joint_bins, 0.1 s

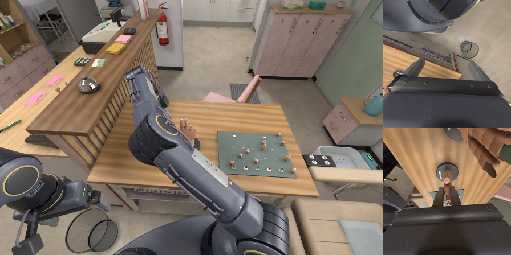R joints -48 75 -68 50 24 94 114, 562 -59 204, -13 -36 -92, 94 -34 0, 16. L joints -32 -22 -6 128 -20 84 31, 221 215 292, 0 0 -100, 0 100 0, 110. Torso joints 547. Camera 47 -19 738, 63 -18 -76, -27 -96 0

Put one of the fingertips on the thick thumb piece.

128 128 128 129 128 127 128 0 128 128 128 128 128 128 128 255 128
